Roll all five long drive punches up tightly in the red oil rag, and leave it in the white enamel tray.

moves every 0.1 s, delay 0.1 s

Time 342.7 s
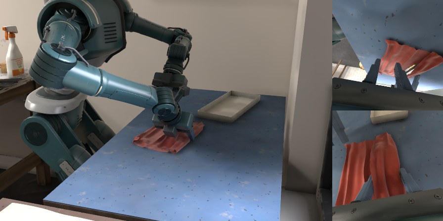C518 R512614536529570565592500460057e436545467 L497606569477582448592500460034e515562673

R501501500
R501502500500500500509
hold
hold
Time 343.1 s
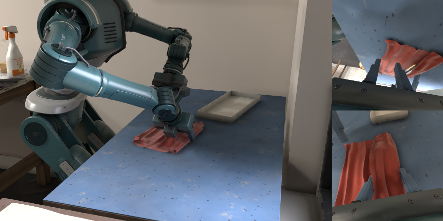C518 R513614536529570565592500460056e436545467 L497606569477582448592500460034e515562673

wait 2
R500500500499500499510
R500500500499500498503
R499499500498500497500
R499499500498500496500
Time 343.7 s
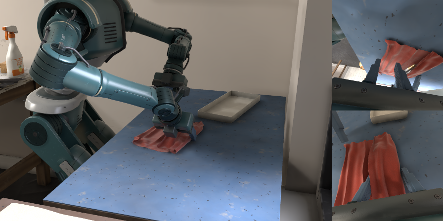C518 R513614536530570565592499460063e436545467 L497606569477582448592500460034e515562673

R500499500
R500499500499500498500
hold
R500500500500500500491
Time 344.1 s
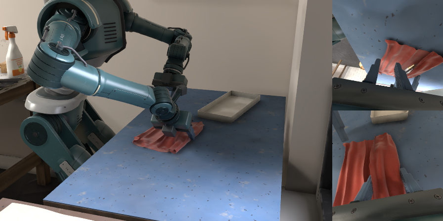C518 R512613536532570563591494460059e435545466 L497606569477582448592500460034e515562673

hold
hold
hold
R500500500500500500490
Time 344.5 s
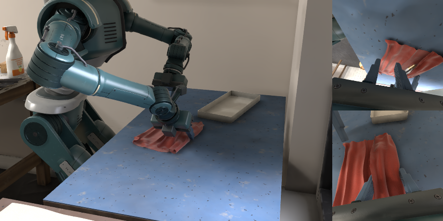C518 R512613536532570563591494460055e435544466 L497606569477582448592500460034e515562673

R500500500501500502500
R501501500502500504500
R501501500502500504500
R501501499502500505500
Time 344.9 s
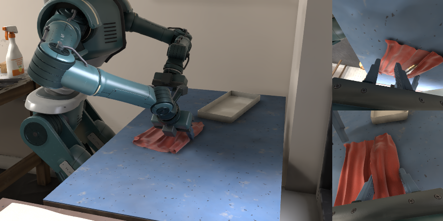C518 R513613536531570564592497460054e435545466 L497606569477582448592500460034e515562673

R502501499502500505500
R502500499502500505497
R502500499502500505500
R502501499502500504500
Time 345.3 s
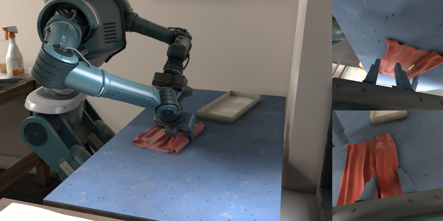C518 R513613535526570566592505460045e437546467 L497606569477582448592500460034e515562673

hold
R501501500500500501500
hold
hold
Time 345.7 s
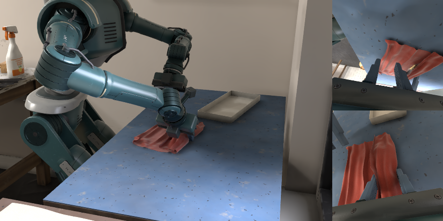C518 R514613535523570568591509460043e438546467 L497606569477582448592500460034e515562673

hold
hold
R500500500499500498500 L493503494500501500506
R501500500498500495496 L487506487
R502500499497500494500 L484508485
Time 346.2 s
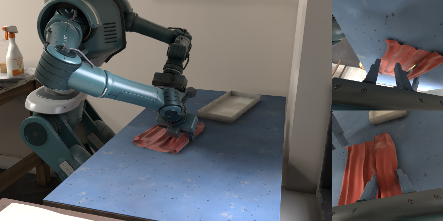C518 R514613535523570567591508460043e438546467 L496607568477582448591500459037e515562672

R502500499498501495495 L486507487
R502500499499501497500 L491504492
R501500499 L497501497
R502500499
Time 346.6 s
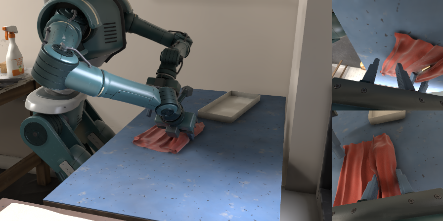C518 R514613535528570565591501459039e437546467 L490609563477582448591500459040e515565666

hold
hold
hold
L502503499500500501492
L503506499
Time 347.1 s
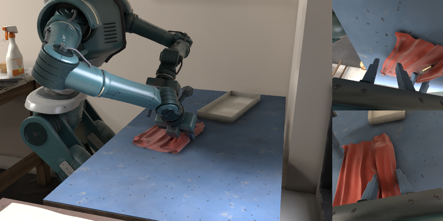C518 R515613535528570565591501460039e437546467 L490609563477582448591500459040e515565666

L502509499
L501511500
L500511500
L501510500
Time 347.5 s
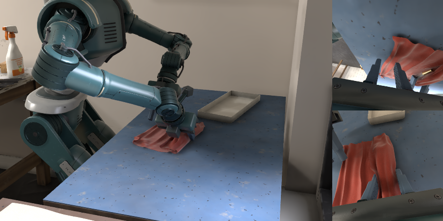C518 R515613535528570565591501460039e437546467 L491613562476582448591501459032e514566666

L504507498
L508502496500500499468
L510501496
L510501496500499500500
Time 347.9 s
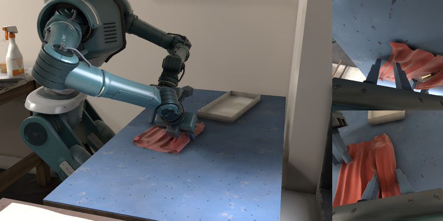C518 R515613535529570565591500459039e437546467 L492615562476582448591500459030e514567666

L506501497
hold
hold
hold
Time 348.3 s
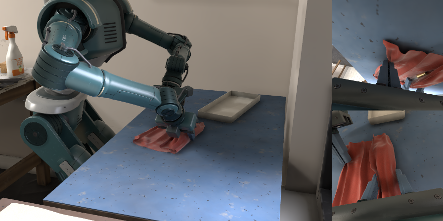C518 R515613535528570565591501460039e437546467 L495615560477582447591500460002e514567665

hold
hold
L504492498
L509483495
L515478492
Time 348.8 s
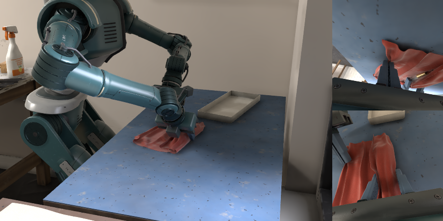C518 R515613535528570565591501459039e437546467 L496614560477582447592500460002e514567665

L520479490
L525482488
L528485486
L530491486
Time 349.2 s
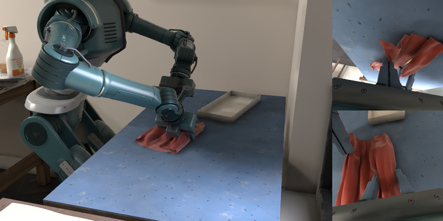C518 R515613535528570565591501459039e437546467 L504606556477582448591500459002e517562661

L531495485
L528499486e502494484
L525499488
L516500493
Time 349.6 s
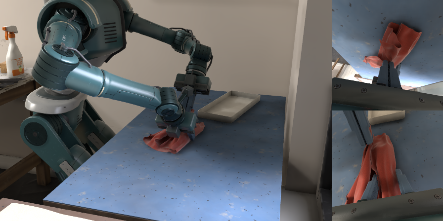C518 R515613535528570565591501459039e437546467 L516603550476582448591501459002e518560654

hold
hold
hold
L500500500
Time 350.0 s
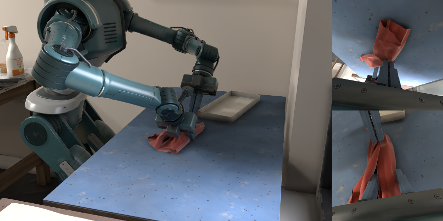C518 R515613535528570565591501460039e437546467 L520603548476582448591500459002e518559652

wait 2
L501500499
L507503493
L513505487
L514508485
L512510487
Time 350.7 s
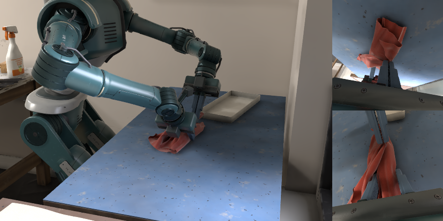C518 R515613535528570565591501459039e437546467 L522604546476582448591501459002e518559648

L510513490
L509513491500499499500
L505508495
L501503498
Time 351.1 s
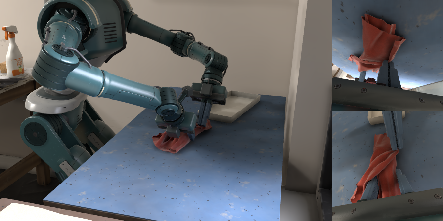C518 R515613535528570565591501459039e437546467 L527608541476582448591501459002e516561642

hold
hold
L502505501
L504509501
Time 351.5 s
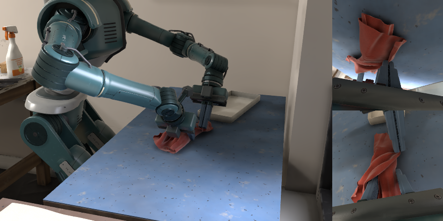C518 R515613535528570565591501459039e437546467 L527609541477582448592500460002e516561641

L504511501
R500501500499500500510 L503510500
R500501500499500499506
L501502500
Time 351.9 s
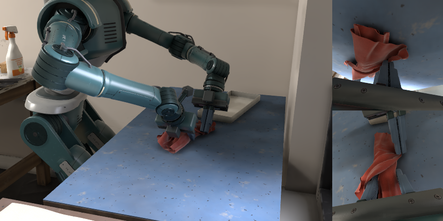C518 R515613535529571565591500459044e437546467 L529614541477582448592500460002e515563641

hold
R500500500500500501506
hold
R500499500
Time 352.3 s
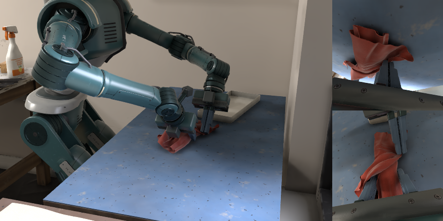C518 R515613535529571565591500459051e437546467 L529614541477582448592500460002e515563640

hold
hold
hold
R499500501501500500505
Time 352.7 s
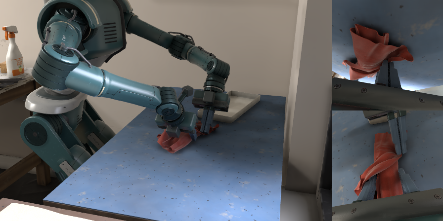C518 R515613535528571565591500459051e437546467 L529614541477582448592500460002e515563640

hold
hold
hold
R500500500500500500505
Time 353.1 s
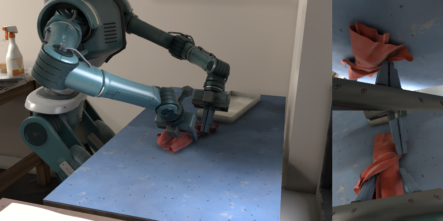C518 R514613535529570565591500459056e437546467 L529614541477582448592500460002e515563640

hold
hold
hold
hold
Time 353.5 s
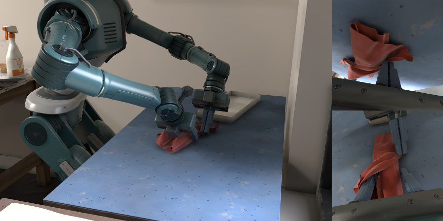C518 R514613535529570565591500459061e437546467 L529614541477582448592500460002e515563640

hold
R497493494
R494486487499500500489
R492483484
R491482482
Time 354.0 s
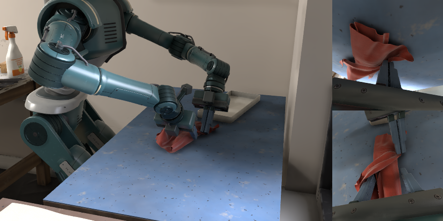C518 R513610532529571565591500459058e434544466 L529614541477582448592500460002e515563640

R487479479497500501500
R483475475494500503500
R482475475493500504500
R484479478493500503500
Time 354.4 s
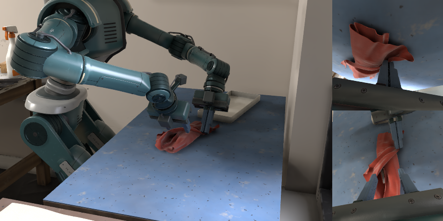C518 R508602523528574561591500459050e425538465 L529614541477582448592500460002e515563640

R491488487
R497496495
R500500499500499501500
hold
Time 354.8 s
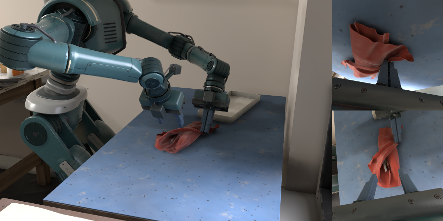C518 R503596517526578557591499459050e419535466 L529614541477582448592500460002e515563640

R500500500500500500500
hold
hold
R497506511500500500484
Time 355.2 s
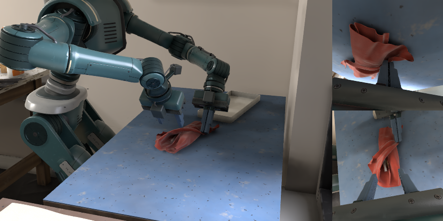C518 R503596517525579557592500460050e419535466 L529614541477582448592500460002e515563640

R493511522499500501500
R490514528
R489514527498500501500
R489514526
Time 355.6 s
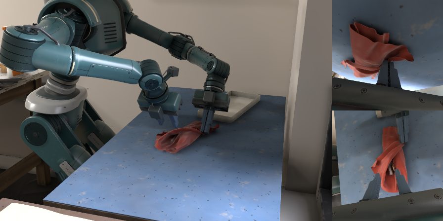C518 R501600524524579556592500460034e421536465 L529614541477582448592500460002e515563640

R490514527499500500500
R490514527499500500500
R490514525498500501500
R493514518
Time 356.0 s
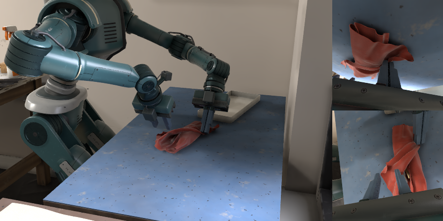C518 R496606536524581554591500459034e424538465 L529614541477582448592500460002e515563640

R497515510
R498516503
R500515500
R504509498
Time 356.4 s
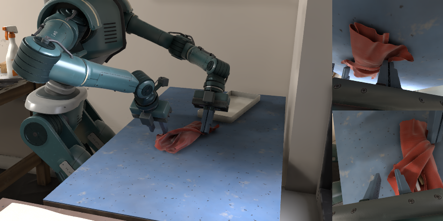C518 R494612541523582553591500459034e428541466 L529614541477582448592500460002e515563640

R508503496500500500466
R510501495e507499500
R510501495
R507501497
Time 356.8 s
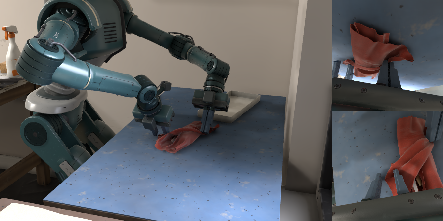C518 R497614540524582553591500460024e430542466 L529614541477582448592500460002e515563640

R502501499
hold
hold
hold
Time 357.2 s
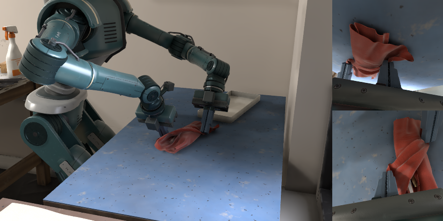C518 R499614539524581553591500460002e431542466 L529614541477582448592500460002e515563640

hold
R500491496
R501480492
R504474489
R506475487
